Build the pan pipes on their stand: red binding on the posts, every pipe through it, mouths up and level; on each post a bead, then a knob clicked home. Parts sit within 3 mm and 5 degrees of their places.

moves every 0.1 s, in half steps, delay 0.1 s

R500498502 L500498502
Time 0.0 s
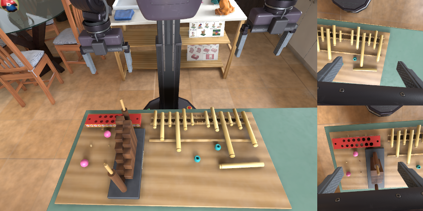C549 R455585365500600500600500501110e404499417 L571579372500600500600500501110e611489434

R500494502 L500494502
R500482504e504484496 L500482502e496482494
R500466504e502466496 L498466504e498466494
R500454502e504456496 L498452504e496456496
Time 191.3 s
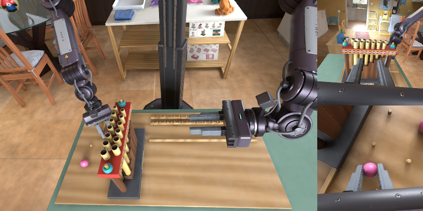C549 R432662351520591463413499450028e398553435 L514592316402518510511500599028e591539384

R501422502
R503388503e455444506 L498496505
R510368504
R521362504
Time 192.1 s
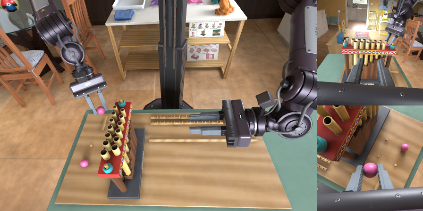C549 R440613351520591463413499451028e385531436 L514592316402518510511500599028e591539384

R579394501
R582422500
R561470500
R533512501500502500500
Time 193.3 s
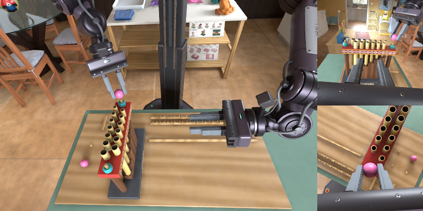C549 R460598350520591463413499451028e392528426 L514592316402518510511500599028e591539384

R499512503
R500516504
R500516504
R499512503
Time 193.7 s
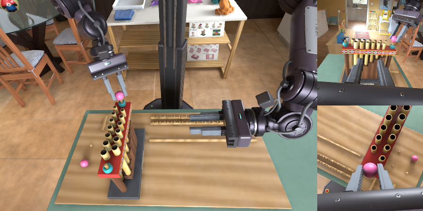C549 R460602350520591463413499451028e393529426 L514592316402518510511500599028e591539384

R499506503
R499502503
hold
hold
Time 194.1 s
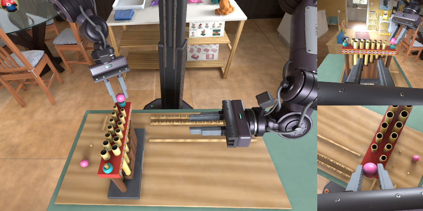C549 R460603350520591463413499451028e393530426 L514592316402518510511500599028e591539384

R499504503
R499512503
R499514503
R499516503
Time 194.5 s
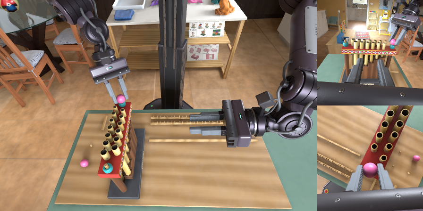C549 R460604349520591463413499451028e393531427 L514592317402518510511500599028e591539384

R499520503
R499524503
hold
hold
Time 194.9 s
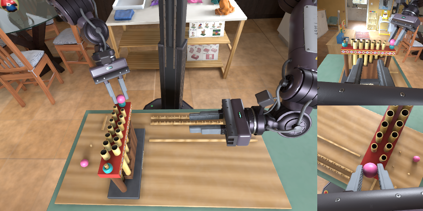C549 R460604350520590461413499451028e393531427 L514592317402518511511500599028e591539383

R499514503
R499504503
R499498503
R499492503
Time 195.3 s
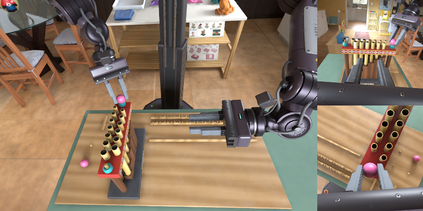C549 R460604350520591463413499451028e393531426 L514592316402518510511500599028e591539383

hold
hold
hold
hold
R499490503499500498510
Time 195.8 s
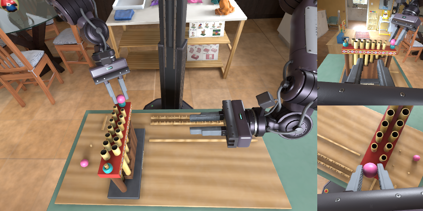C549 R460604350520591463413499451028e393531426 L514592316402518510511500599028e591539384

hold
hold
hold
hold
R499494507
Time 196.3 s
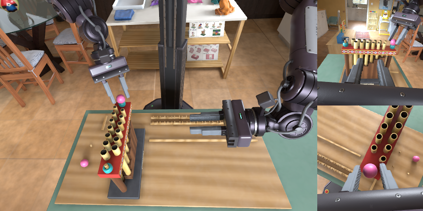C549 R460603349520591463413500451038e393530427 L514592317402518510511500599028e591539384

R497484508
R495468509
R496454510
R496450510
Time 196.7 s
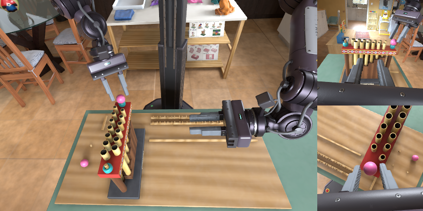C549 R460598350520591463413500451038e391527427 L514592316402518511511500599028e591539384

R496456510
R496464506
R499474503
R499484503
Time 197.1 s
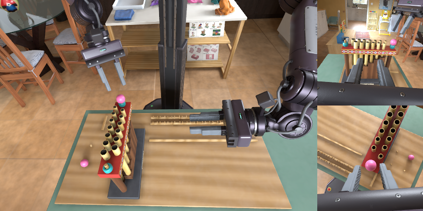C549 R459589352520591463413500451038e391524427 L514592316402518510511500599028e591539384

hold
hold
hold
B501500504
B502500517
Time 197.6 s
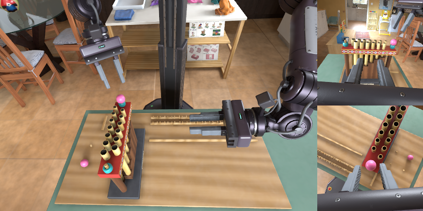C549 R459588351520591463413500451038e391524427 L514592316402518510511500599028e591539384

B505501534
B507502549
B509502558
B509503564
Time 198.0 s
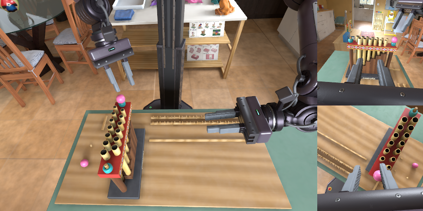C549 R473588345525591466419500442038e398524409 L531592317402518499499500600028e603539394

B509503564
B508502558
B507501548
B505501533
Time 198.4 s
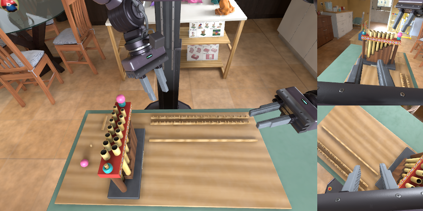C549 R499588338530591471431500427038e411524388 L561592321403518481480500598028e616539410

B502501516
hold
hold
hold
